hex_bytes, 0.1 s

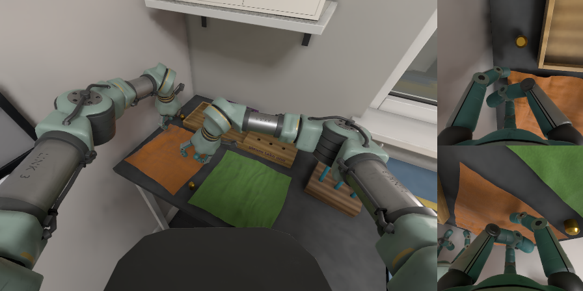R -75 535 439, -34 92 19, -46 1 -89, 35, tips 0 29 102, 6 4 146, -35 21 146. L -197 529 634, -9 94 31, 100 9 3, 35, tips 0 -28 102, 7 -4 147, -35 -21 150. Base. Head -1 47. Camera 566, 0 74 67, 100 0 0

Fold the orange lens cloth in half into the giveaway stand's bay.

7F47EF7D87B188A6D5BFE8008008008008008008008008007A77D67CB7D57A9816BE08008008008008008007FB8167FD800800800800800
